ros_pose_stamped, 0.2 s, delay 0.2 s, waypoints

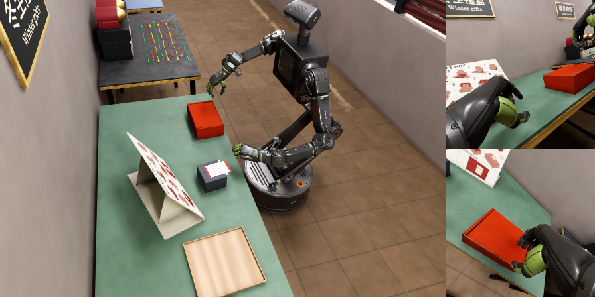R 481 -30 184, -1 -2 -100, 100 0 -1, 36, tips 15 21 124, 21 73 126, 4 73 126, -12 73 121, -27 75 110. L 487 337 76, 34 -64 -69, -76 25 -60, 17, tips 15 -24 124, 15 -69 125, 6 -43 74, -10 -41 66, -21 -39 60. Base. Camera 952 1419 1198, -25 -69 -68, -95 31 3
right_pose: {position: {x: 0.4807, y: -0.0297, z: 0.1839}, orientation: {x: 0.708, y: 0.707, z: -0.012, w: 0.003}}
right_gripper: {position: 0.0364}
right_thumb: {thumb_x: 0.0148, thumb_y: 0.0212, thumb_z: 0.1244}
right_index: {index_x: 0.0212, index_y: 0.0725, index_z: 0.1255}
right_middle: {middle_x: 0.0042, middle_y: 0.0727, middle_z: 0.1256}
right_ring: {ring_x: -0.0124, ring_y: 0.0729, ring_z: 0.1211}
right_little: {little_x: -0.0272, little_y: 0.0748, little_z: 0.1095}
left_pose: {position: {x: 0.4867, y: 0.3368, z: 0.0759}, orientation: {x: 0.470, y: -0.791, z: 0.392, w: 0.020}}
left_gripper: {position: 0.0171}
left_thumb: {thumb_x: 0.0146, thumb_y: -0.0240, thumb_z: 0.1244}
left_index: {index_x: 0.0151, index_y: -0.0689, index_z: 0.1253}
left_middle: {middle_x: 0.0061, middle_y: -0.0435, middle_z: 0.0742}
left_ring: {ring_x: -0.0097, ring_y: -0.0405, ring_z: 0.0657}
left_little: {little_x: -0.0212, little_y: -0.0394, little_z: 0.0595}
base: {forward: 0.0000, left: 0.0000, turn_left: 0.000}

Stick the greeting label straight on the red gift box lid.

right_pose: {position: {x: 0.4805, y: -0.0306, z: 0.1841}, orientation: {x: 0.708, y: 0.707, z: -0.012, w: 0.003}}
right_gripper: {position: 0.0362}
right_thumb: {thumb_x: 0.0149, thumb_y: 0.0211, thumb_z: 0.1245}
right_middle: {middle_x: 0.0042, middle_y: 0.0728, middle_z: 0.1256}
right_ring: {ring_x: -0.0124, ring_y: 0.0728, ring_z: 0.1211}
right_little: {little_x: -0.0273, little_y: 0.0749, little_z: 0.1095}
left_pose: {position: {x: 0.5009, y: 0.3858, z: 0.0787}, orientation: {x: 0.492, y: -0.764, z: 0.396, w: -0.128}}
left_gripper: {position: 0.0169}
left_thumb: {thumb_x: 0.0148, thumb_y: -0.0239, thumb_z: 0.1240}
left_index: {index_x: 0.0145, index_y: -0.0690, index_z: 0.1253}
left_middle: {middle_x: 0.0060, middle_y: -0.0435, middle_z: 0.0734}
left_ring: {ring_x: -0.0098, ring_y: -0.0408, ring_z: 0.0658}
left_little: {little_x: -0.0214, little_y: -0.0395, little_z: 0.0596}
base: {forward: 0.0002, left: 0.0001, turn_left: 0.000}
